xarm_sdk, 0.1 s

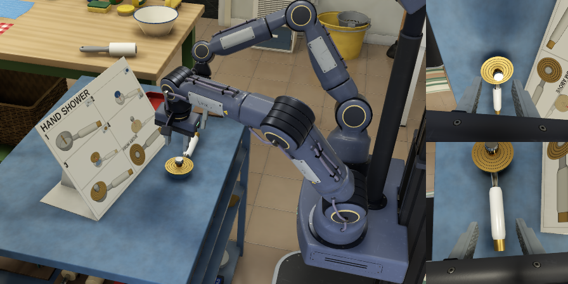R 538 -68 77, -1 53 -85, 100 1 0, 53. L 521 146 156, 12 -22 -97, 99 -10 14, 42. Base. Camera 131 1280 1030, 20 -78 -59, -97 -25 1
right.set_servo_cartesian([537.6, -67.7, 77.4, 179.9, -31.9, 90.7])
right.set_gripper_position(406)
left.set_servo_cartesian([520.9, 146.0, 155.7, 171.9, 11.7, 82.7])
left.set_gripper_position(325)
base.move(0.0, 0.0, 0.0)

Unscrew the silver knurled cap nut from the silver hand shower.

right.set_servo_cartesian([537.5, -67.8, 77.7, 179.9, -31.9, 90.7])
left.set_servo_cartesian([525.8, 128.7, 139.2, 171.8, 5.7, 58.2])
